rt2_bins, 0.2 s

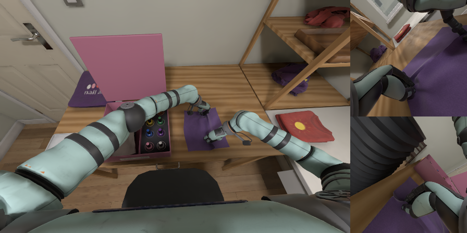R 318 -201 13, 0 2 -100, -7 100 2, 0, tips 13 36 102, 17 48 104, 3 48 103. L 487 -188 13, 0 -2 -100, -7 100 -2, 0, tips 14 -37 102, 18 -48 105, 4 -49 104. Base. Head -3 52. Camera 123 -6 589, 52 -3 -85, -5 -100 0

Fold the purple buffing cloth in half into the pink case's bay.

0 128 128 134 127 128 128 255 128 128 128 128 128 128 129 127 129 129 128 134 129 128 128 255 128 128 128 128 128 128 128 128 128 128 128 128 128 128
